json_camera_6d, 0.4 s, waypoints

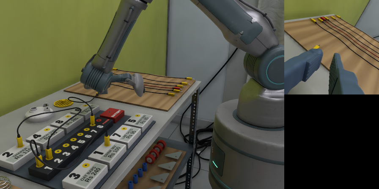R -144 -41 1024, -4 4 100, 100 -8 4, 18. Base. Camera 1283, 0 -93 -36
{"arm": {"position": [-0.144, -0.041, 1.024], "rotation": [-0.083, -0.996, 0.037, 0.996, -0.082, 0.040], "gripper": 0.018}, "base": [0.000, 0.000, 0.000]}

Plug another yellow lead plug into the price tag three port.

{"arm": {"position": [-0.189, -0.028, 1.107], "rotation": [-0.014, -0.999, 0.034, 0.983, -0.020, -0.183], "gripper": 0.018}, "base": [0.000, 0.000, 0.000]}
